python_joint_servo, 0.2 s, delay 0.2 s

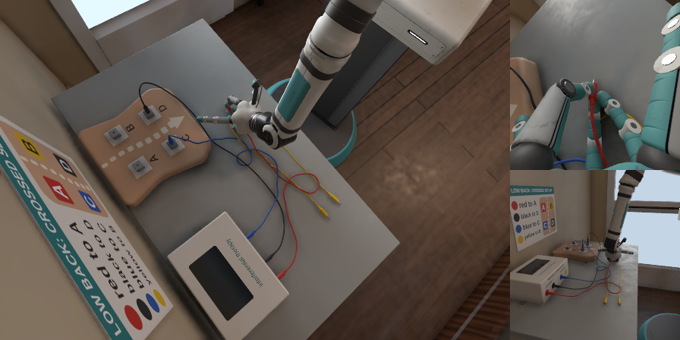R joints -3 67 101 -68 54 -15, 491 -166 23, -13 -75 -64, 11 63 -77, 7, tips 0 -15 147, 110 -36 132, 6 6 148, -7 8 148, -107 -35 134. Torso joints 760. Base. Camera 828 105 804, -29 -10 -95, -64 76 11
arm.servo_j([-0.048, 1.161, 1.766, -1.185, 0.936, -0.261])
arm.gripper.move(0.007)
arm.move_thumb(0.000, -0.015, 0.147)
arm.move_index(0.110, -0.036, 0.132)
arm.move_middle(0.006, 0.006, 0.148)
arm.move_ring(-0.007, 0.008, 0.148)
arm.move_little(-0.107, -0.035, 0.134)
torso.move(0.760)
base.move(0.000, 0.000, 0.000)

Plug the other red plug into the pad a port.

arm.servo_j([-0.047, 1.114, 1.800, -1.176, 0.941, -0.277])
arm.gripper.move(0.000)
arm.move_thumb(0.000, -0.010, 0.145)
arm.move_index(0.101, -0.033, 0.139)
arm.move_middle(0.001, 0.001, 0.144)
arm.move_ring(-0.001, 0.001, 0.144)
arm.move_little(-0.098, -0.032, 0.140)
